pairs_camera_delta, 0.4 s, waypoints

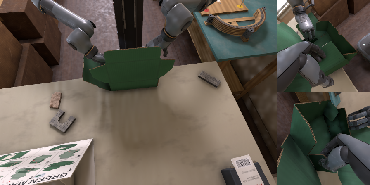R -141 -81 792, 8 84 54, 98 -15 10, 0, tips 17 39 123, 24 54 124, 6 52 124, -13 50 120. L 85 -171 752, 22 41 89, 96 -23 -13, 61, tips 17 -7 124, 27 -86 125, 6 -84 124, -16 -87 121. Base. Camera 1520, 1 -46 -89

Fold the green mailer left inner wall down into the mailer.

R: position x=-1 y=+0 z=+6 rotation rx=-1.5 ry=+0.0 rz=+0.0 thumb thumb_x=+5 thumb_y=+19 thumb_z=-7 index index_x=-1 index_y=-9 index_z=-4 middle middle_x=+0 middle_y=-4 middle_z=-2 ring ring_x=+0 ring_y=-3 ring_z=-1 | L: position x=-10 y=+13 z=+19 rotation rx=-1.8 ry=-8.5 rz=+5.1 grip=+3 thumb thumb_x=+0 thumb_y=+0 thumb_z=+0 index index_x=+0 index_y=-2 index_z=+0 middle middle_x=+0 middle_y=-3 middle_z=+1 ring ring_x=+0 ring_y=+0 ring_z=+0 | base forward=+0 left=+0 turn_left=+0.0
